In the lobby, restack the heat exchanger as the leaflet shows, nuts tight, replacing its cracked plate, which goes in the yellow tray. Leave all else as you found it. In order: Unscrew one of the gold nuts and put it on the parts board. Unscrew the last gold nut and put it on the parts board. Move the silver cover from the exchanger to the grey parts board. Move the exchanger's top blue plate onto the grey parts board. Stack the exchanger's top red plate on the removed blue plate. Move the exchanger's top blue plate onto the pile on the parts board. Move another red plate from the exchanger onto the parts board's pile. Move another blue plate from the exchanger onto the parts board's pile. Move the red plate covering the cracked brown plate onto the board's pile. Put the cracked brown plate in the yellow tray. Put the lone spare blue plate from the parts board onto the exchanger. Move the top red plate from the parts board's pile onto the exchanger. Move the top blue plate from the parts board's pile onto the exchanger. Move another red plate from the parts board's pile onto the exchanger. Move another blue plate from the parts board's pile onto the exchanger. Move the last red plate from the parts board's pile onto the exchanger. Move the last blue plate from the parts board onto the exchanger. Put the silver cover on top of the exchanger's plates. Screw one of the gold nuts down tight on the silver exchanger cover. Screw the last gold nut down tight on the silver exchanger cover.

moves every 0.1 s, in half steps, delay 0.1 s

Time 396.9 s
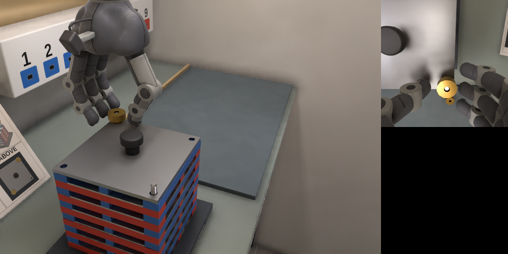C531 R474565376500600500405500531039t500468676i530530678m500530678r470530678e569469373

R502500502498404500500
R502500502500404500500t500503500i500497500m500497500r500497500e502514524
R500500502500418500500t500512500i500489500m500489500r500489500
R498500502500438500500t500513500i500488500m500488500r500488500
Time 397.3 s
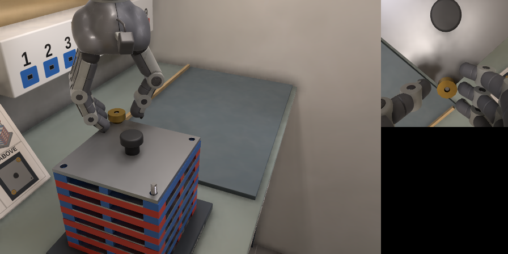C531 R474565376500600500412500453034t500471676i530527678m500528678r470527678e570472378

R498500500500464500500t500505500i500496500m500499500r500497500
R502500500500488498500t500501498i500502499m500499498r500502499
Rt500505496i500501498m500495497r500501498
R500500500500500500500t500510495i500498498m500492497r500497498
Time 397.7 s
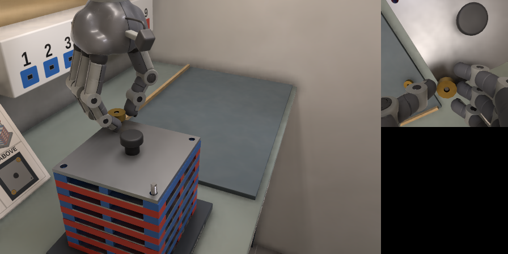C531 R474565376500600500421500439027t500477675i530522677m500527678r470522677e569473379

Rt500511495i500496498m500492497r500496498
Rt500517493i500493498m500488497r500493498
R500498500500502500500t500517493m500487496r500494498
R500498498500518500500t500519492i500493498m500483495r500493498
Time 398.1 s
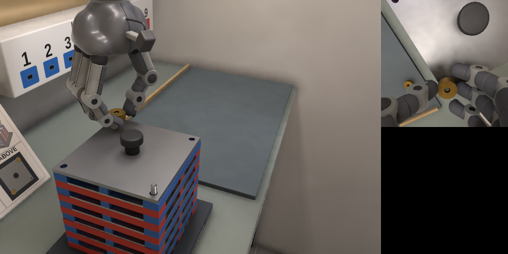C531 R474566376500600500421500439025t500479674i530517675m500527678r470517675e570473379

R498498498500540500500i500494499m500482495r500494499
R498498496500566500500m500481495
R498498496502590500500t500518493
R498498496502600500500t500519493i500498500m500480495r500498500e498490482
